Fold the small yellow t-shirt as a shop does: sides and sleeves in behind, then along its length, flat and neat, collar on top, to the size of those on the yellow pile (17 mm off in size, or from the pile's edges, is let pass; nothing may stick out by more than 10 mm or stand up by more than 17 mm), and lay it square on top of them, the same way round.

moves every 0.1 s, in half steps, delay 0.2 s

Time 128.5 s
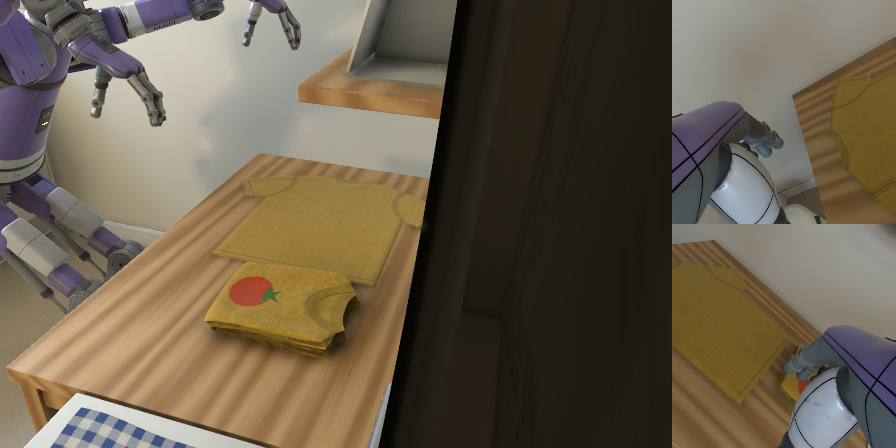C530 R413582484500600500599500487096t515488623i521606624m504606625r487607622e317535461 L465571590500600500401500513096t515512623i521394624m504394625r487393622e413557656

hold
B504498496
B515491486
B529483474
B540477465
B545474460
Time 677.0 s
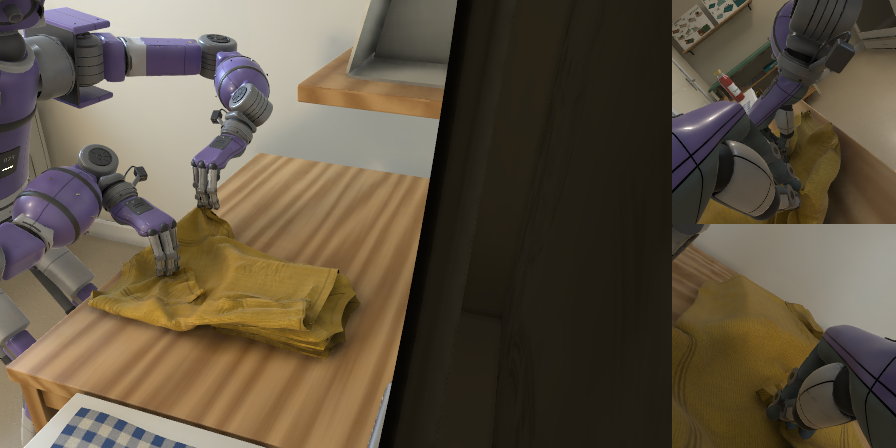C530 R431645459526595482577469444000t512552622i521547625m501551626r487547621e372620412 L441630493487596474540529587000t515460625i521449626m504454625r488453622e432581593

hold
hold
R502500499501500504500t507528484i497482490m504489493r500501500
R502498499505500509500t505510494i499495497m503498496r500509501
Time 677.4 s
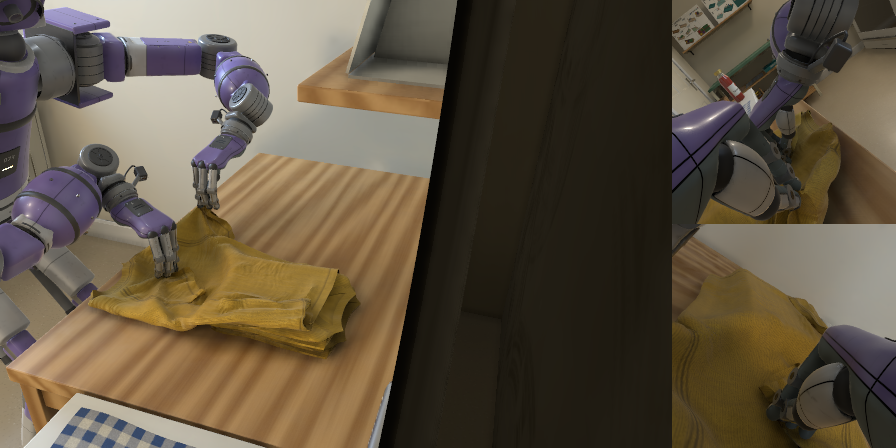C530 R430646459524596483578471444000t512552622i521547625m501551626r487547621e372620412 L441630493487596474540529587000t515460625i521449626m504454625r488453622e432581593

R500498500507500510500t503485501i500512500m501511499r498520502
R498500501507500510500t502475503i500518501m500516499r499520500
R498500501507500510500t503472503i500518501m501515499r501514500
R499498503507500510500t504476503i500516502m501510500r502507499
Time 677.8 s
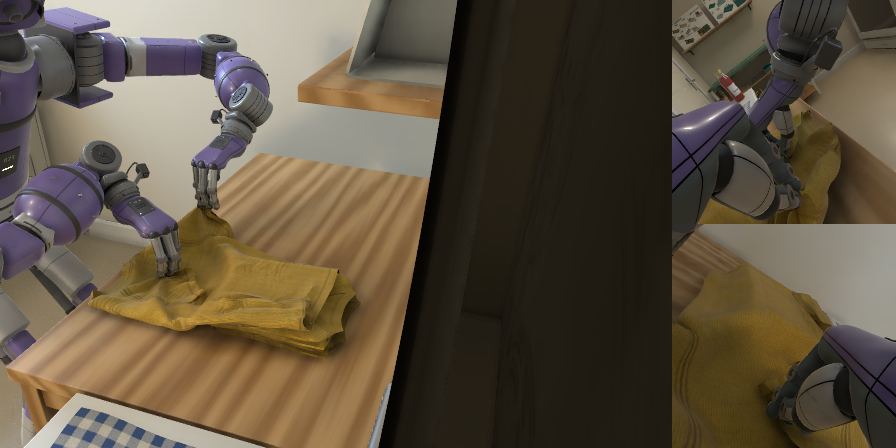C530 R430646459518597487579477443000t512551620i521550623m503557625r486559623e372620412 L441630493487596474540529587000t515460625i521449626m504454625r488453622e432581593

R497500503507500508500t500490500m500503500
R497500503504500507500i499503500
R496500501504500505500
R496500501503502503500
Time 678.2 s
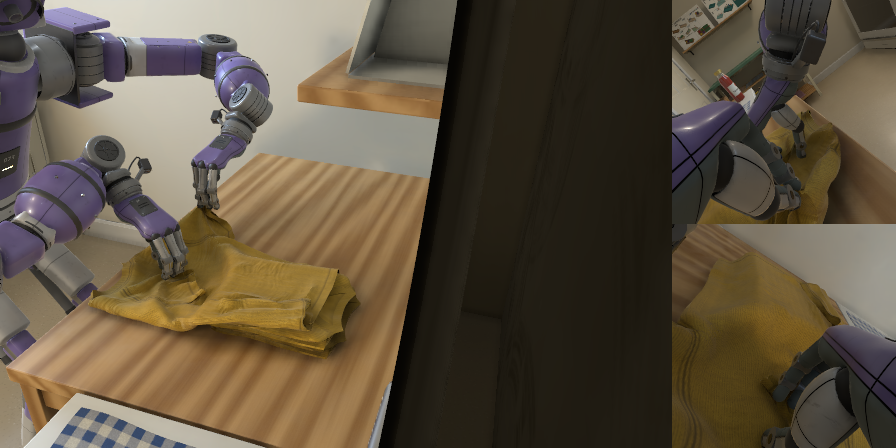C530 R429646460511599492580486442030t516524624i522569626m504570625r488570622e372620412 L441630493487596474540529587000t515460625i521449626m504454625r488453622e432581593

R497500503503500503500
R497500503503500503500
R495500504501500504500e504494499
R495500504501500504500
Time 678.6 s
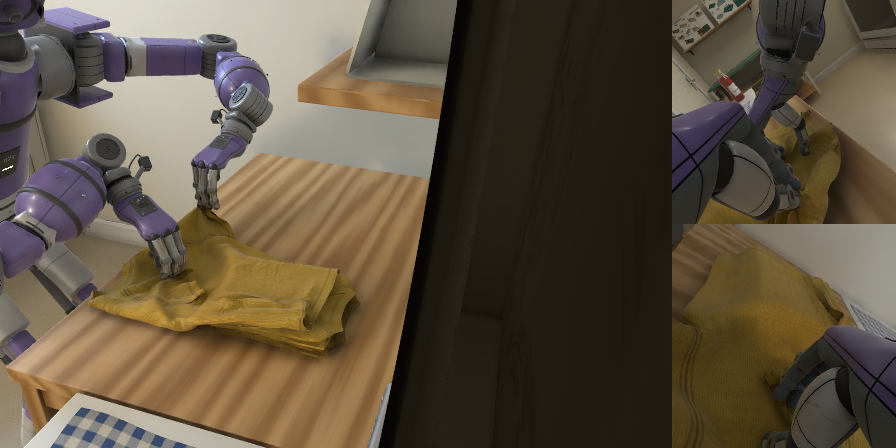C530 R429645460508599494581490442031t515524624i521569626m504569625r488570622e372620412 L441630493487596474540529587000t515460625i521449626m504454625r488453622e432581593

hold
R498498501
R500492500503500501500e508482491
R500486500503500503500e517468486
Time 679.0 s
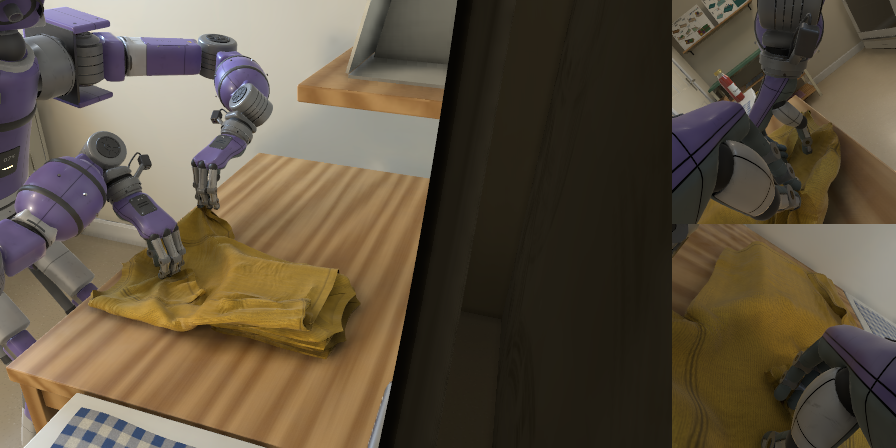C530 R428646461506600495581492442031t515524624i521569626m504569625r488570622e373619412 L441630493487596474540529587000t515460625i521449626m504454625r488453622e432581593

R499478496504500505500e518460484
R500470494504500507500e518458484
R501468496504500507500e516460484
R500468494504500507500e513464487
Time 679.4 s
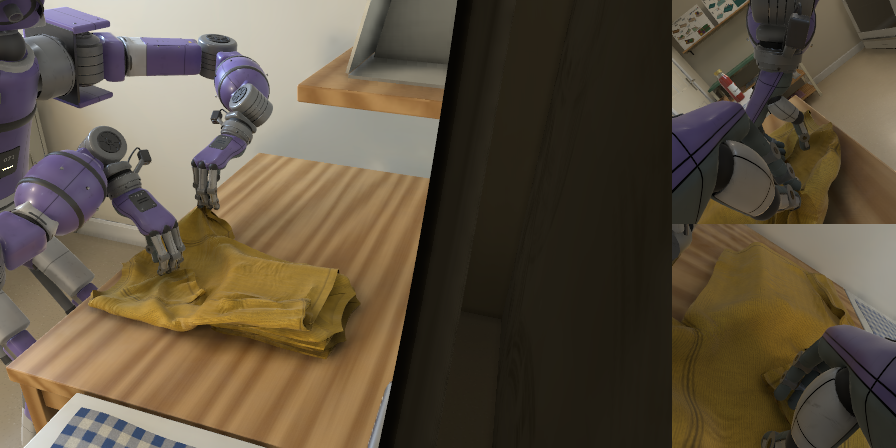C530 R427642460504600497581495441031t515524624i521569626m504569625r488570622e376611409 L441630493487596474540529587000t515460625i521449626m504454625r488453622e432581593

R499470490504498505500e505466484
R498474488504494505500e497468478
R496476482504488505500e488462470
R496474476504484505500e479452461
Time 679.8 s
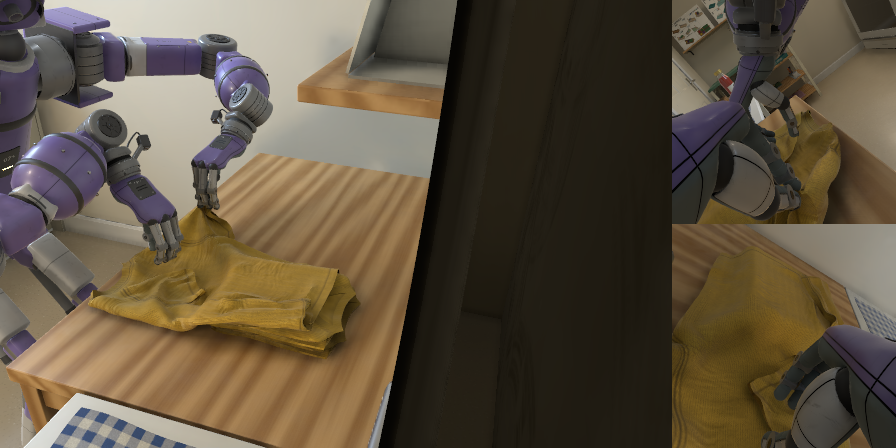C530 R427635459499600500582501442031t515524624i521569626m504569625r488570622e377604405 L441630493487596474540529587000t515460625i521449626m504454625r488453622e432581593

R495474470504480507500e469448457
R493474466504476507500e459458457
R493474460504472505500e449468460 L500500500
R493474458502468506500
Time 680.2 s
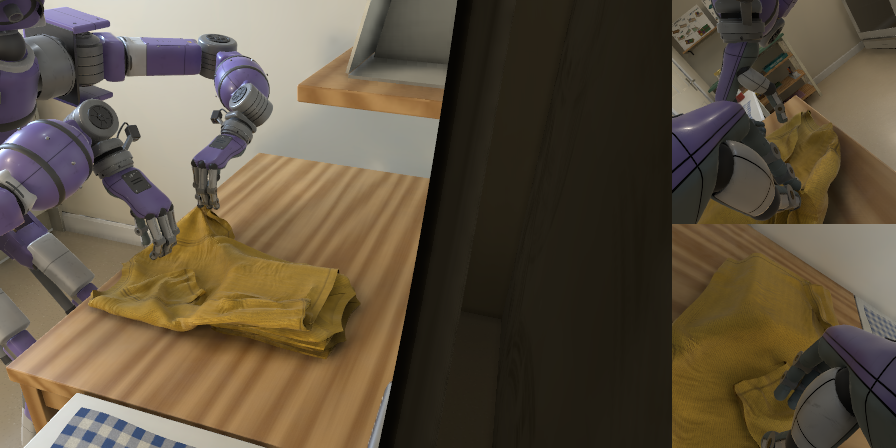C530 R426630453494600503589506454031t515524624i521569626m504569625r488570622e371594396 L441629493487596474540529587000t515460625i521449626m504454625r488453622e432581593

R492472456502466506500
R494472454502466506500
R492474450502462506500e444488476
R490476451502460506500e448490481
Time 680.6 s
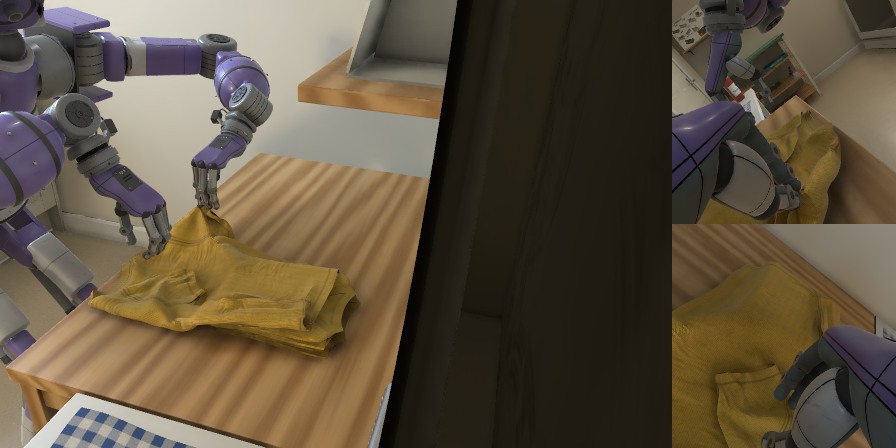C530 R424624444489599502597511477031t515524624i521569626m504569625r488570622e359588389 L441629493487596474540529587000t515460625i521449626m504454625r488453622e431581593

R490478451500460506500e452484482
R490476451500462506500
R491478452500462506500
R492480454499464504500
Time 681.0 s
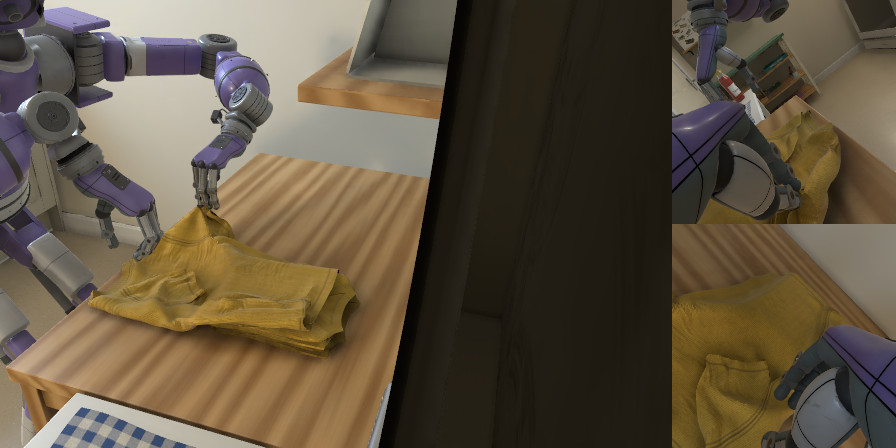C530 R422618433485599499599515506031t515524624i521569626m504569625r488570622e349585385 L441630493487596474540529587000t515460625i521449626m504454625r488453622e432581593

R491482459499466503500
R491482459497466503500
R492486463497470505500
R494488468499472504500
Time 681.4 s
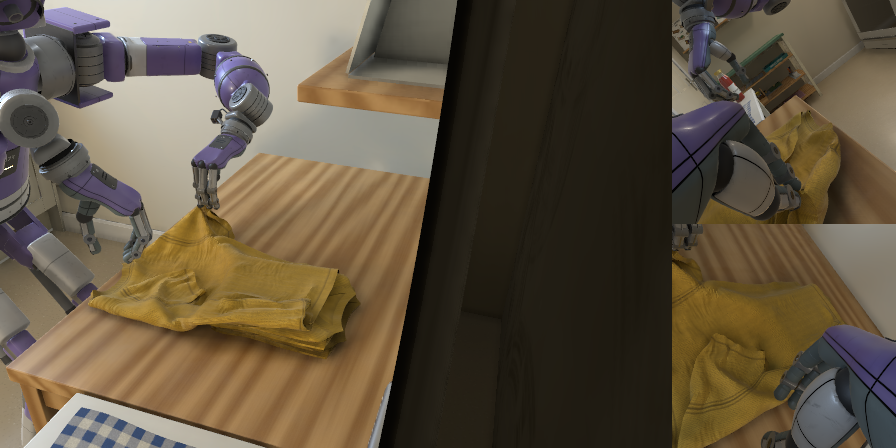C530 R420614424483598494593518532031t515524624i521569626m504569625r488570622e344583383 L441629493487596474540529587000t515460625i521449626m504454625r488453622e432581593

R496488474499478503500
R495490478498482501500
R497494484498488501500
R499498490499492503500
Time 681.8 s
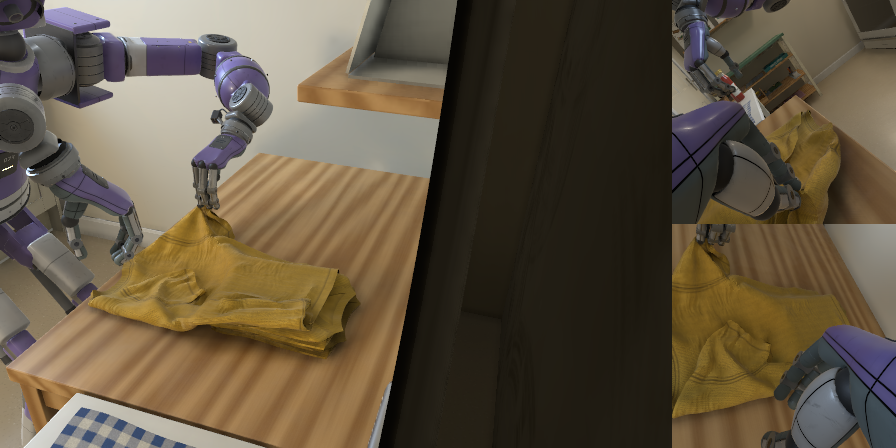C530 R419611417482598490585521549031t515524624i521569626m504569625r488570622e343582383 L441629493487596474540529587000t515460625i521449626m504454625r488453622e432581593

hold
hold
hold
R502500499500498500500 L499494496
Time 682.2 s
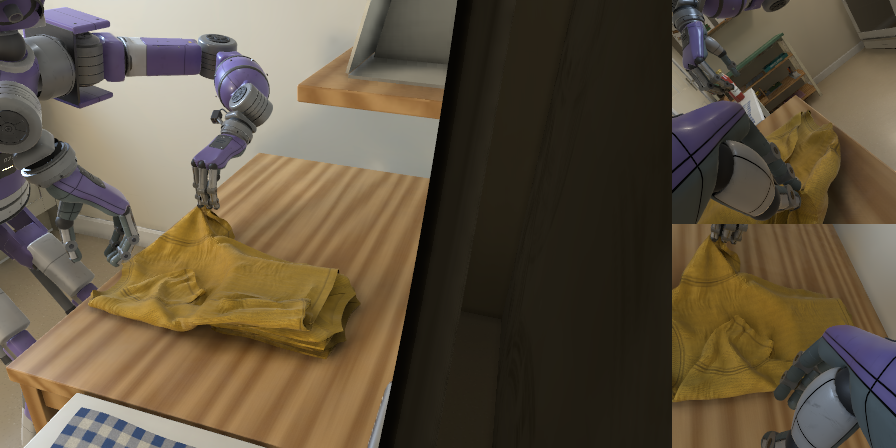C530 R419611415482598488582522553031t515524624i521569626m504569625r488570622e343582383 L441629493487596474540529587000t515460625i521449626m504454625r488453622e432581593

R506500498 L497488490502502499500
R511498496500496500500 L495478483505502496500
R517498495500494500500 L492472475509504495500
R523500493500492500500 L490466470511504494500
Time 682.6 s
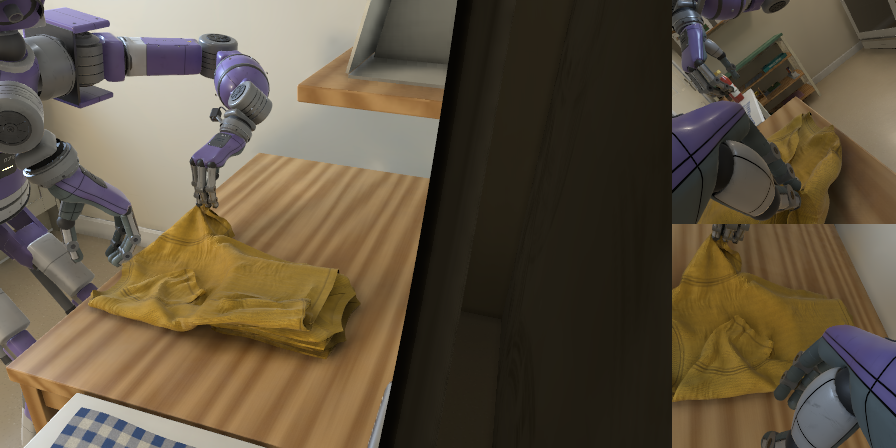C530 R420610414482598488581522554031t515524624i521569626m504569625r488570622e345582383 L440627491488596475542527587000t515460625i521449626m504454625r488453622e433580591

R527500491500490500500 L489464466511506494500
R530498490499488498500 L488466464511506494500e522466457
R535498491499488498500 L488468462511506494500
R538498488500488500500 L487476460511508494500
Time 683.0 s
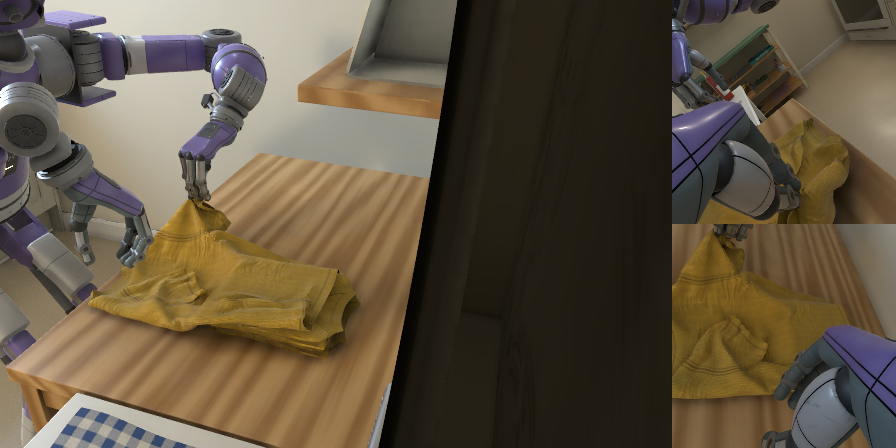C530 R426610413483598487577522560031t515524624i521569626m504569625r488570622e350582385 L438620484492598484546518587000t515460625i521449626m504454625r488453622e438574583

R540498487500486500500 L488486462511508494500
R543496488501486497500 L488492462510508493500
R541496489499486498500 L488498462510508493500
R542496487499484498500 L487500460510510493500
